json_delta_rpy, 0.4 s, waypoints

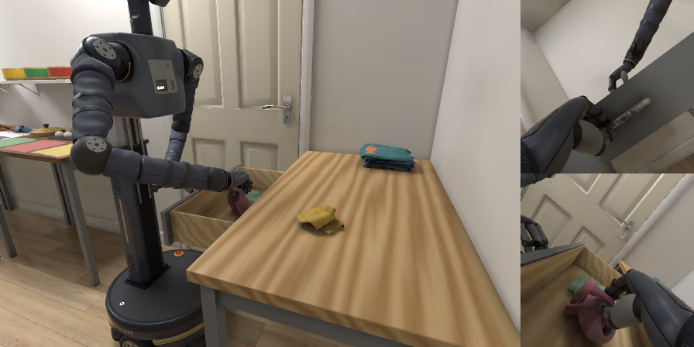R 404 -8 766, 0 49 -87, 0 87 49, 4, tips 20 41 122, 21 62 125, 4 59 124, -13 55 122, -27 57 109. L 211 52 705, 81 -8 -58, -58 6 -81, 0, tips 16 -42 122, 19 -56 124, 5 -55 124, -12 -55 121, -28 -58 109. Base. Camera 849 -879 1172, -36 88 -32, 93 37 -2

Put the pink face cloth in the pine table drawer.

{"right": {"position": {"x": -1.8, "y": -10.8, "z": -7.0}, "rotation": {"roll": -1.2, "pitch": 0.0, "yaw": 0.0}, "grip": 0.00, "thumb": {"thumb_x": -3.3, "thumb_y": 11.4, "thumb_z": -4.5}, "index": {"index_x": -0.6, "index_y": -10.3, "index_z": -3.2}, "middle": {"middle_x": 0.2, "middle_y": -3.2, "middle_z": -1.6}, "ring": {"ring_x": 0.0, "ring_y": 0.4, "ring_z": -0.2}, "little": {"little_x": -0.1, "little_y": 0.4, "little_z": 0.0}}, "left": {"position": {"x": -8.5, "y": -1.4, "z": 2.9}, "rotation": {"roll": -0.2, "pitch": 0.1, "yaw": -0.2}, "thumb": {"thumb_x": 3.2, "thumb_y": -24.5, "thumb_z": -12.9}, "index": {"index_x": 0.3, "index_y": 14.8, "index_z": -6.4}, "middle": {"middle_x": 0.1, "middle_y": 4.5, "middle_z": -2.4}, "ring": {"ring_x": 0.4, "ring_y": 3.5, "ring_z": -1.5}, "little": {"little_x": 0.9, "little_y": 1.6, "little_z": -0.8}}, "base": {"forward": 0.1, "left": 0.0, "turn_left": 0.0}}
